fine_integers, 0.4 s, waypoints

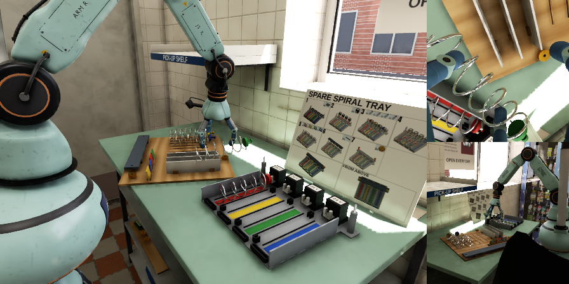R 484 60 140, 5 20 -98, 98 19 9, 104, tips 0 -50 148, 61 35 146, -50 33 147. Base. Camera 8 -653 451, 52 78 -35, 83 -56 0
48407,6047,14039,-19211,-23550,-2820,10382,0,-5002,14764,6050,3476,14647,-4970,3350,14682,0,0,0

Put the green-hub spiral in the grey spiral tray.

47542,-8933,14417,-17481,-24376,-3603,8881,0,-4086,14700,6021,3520,14632,-4142,2444,14722,1,18,0
